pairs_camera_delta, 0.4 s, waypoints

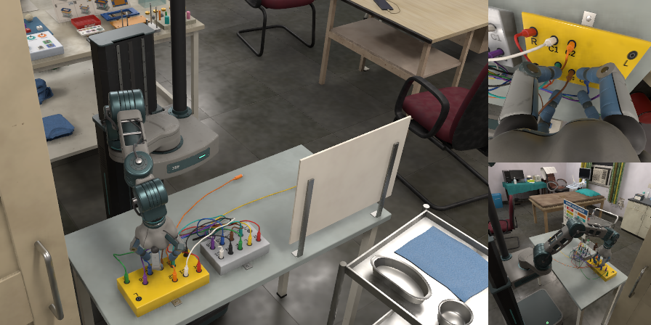R -236 262 1632, -1 70 72, -100 0 -2, 49, tips 0 -33 157, 30 0 158, 0 35 156, -34 0 157. Base. Camera 1289, 5 -80 -60

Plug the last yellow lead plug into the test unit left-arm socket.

position x=+3 y=-51 z=-36 rotation rx=-22.2 ry=-0.7 rz=-0.3 grip=-5 thumb thumb_x=+0 thumb_y=+4 thumb_z=+0 index index_x=-2 index_y=+0 index_z=+0 middle middle_x=+0 middle_y=-1 middle_z=+1 ring ring_x=+6 ring_y=+0 ring_z=+0 | base forward=+0 left=+0 turn_left=+0.0
